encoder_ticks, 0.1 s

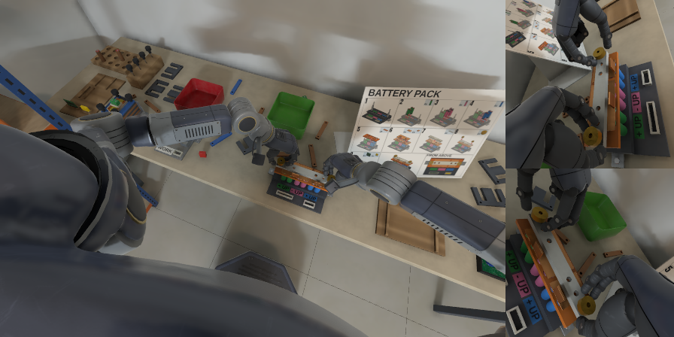R joints 50 65 -113 105 34 -47 44, 449 -92 948, -1 -1 -100, 85 53 -1, 29, tips 12 24 124, 24 68 125, 6 68 125, -9 40 63, -21 39 57. L joints 49 58 -101 94 68 -48 -18, 451 70 947, 0 0 -100, -45 89 0, 28, tips 17 -25 124, 24 -68 126, 6 -67 124, -10 -40 63, -21 -40 57. Torso joints 716. Base. Head 22 62. Camera 93 24 1558, 43 17 -88, 37 -93 0
2619,2793,764,3239,2439,1516,2543,29,12,24,124,24,68,125,6,68,125,-9,40,63,-21,39,57,2611,2706,903,3121,2816,1505,1847,28,17,-25,124,24,-68,126,6,-67,124,-10,-40,63,-21,-40,57,716,0,0,2048,2296,2754

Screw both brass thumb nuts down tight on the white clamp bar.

2580,2921,695,3187,2676,1710,2312,29,15,24,125,24,67,125,6,67,125,-10,40,66,-21,39,60,2634,2649,900,3175,2590,1476,2126,29,15,-24,125,23,-67,125,6,-68,125,-10,-40,66,-21,-39,60,716,0,0,2048,2296,2753
